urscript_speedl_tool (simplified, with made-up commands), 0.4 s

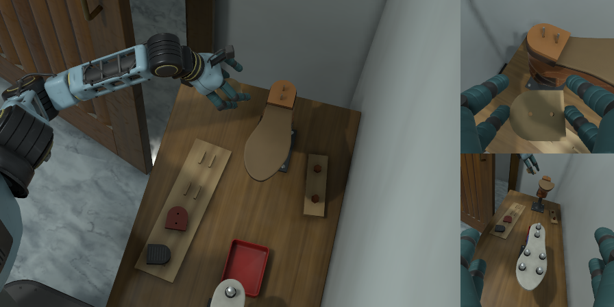R -61 1295 139, 23 36 91, 96 -26 -14, 112, tips 19 -66 131, 19 66 131, -19 66 131, -19 -66 131. L 54 1431 854, 65 75 15, 22 0 -98, 56, tips 19 36 131, 19 -36 131, -19 -37 131, -19 37 131. Base. Camera 1706, 3 90 43, 100 -3 0

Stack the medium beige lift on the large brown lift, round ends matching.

right: speedl(in_tool([0.000, 0.000, 0.001, 0.00, 0.00, 0.00]), a=5)
right: rq_move(0)
right: set_thumb([0.000, 0.000, 0.000])
right: set_index([0.000, 0.000, 0.000])
right: set_middle([0.000, 0.000, 0.000])
right: set_ring([0.000, 0.000, 0.000])
left: speedl(in_tool([0.158, 0.009, 0.094, -0.47, 0.00, 0.52]), a=5)
left: rq_move(127)
left: set_thumb([0.000, 0.000, 0.000])
left: set_index([0.000, 0.000, 0.000])
left: set_middle([0.000, 0.003, 0.001])
left: set_ring([0.000, 0.000, 0.000])
set_base([0.000, 0.000, 0.000])
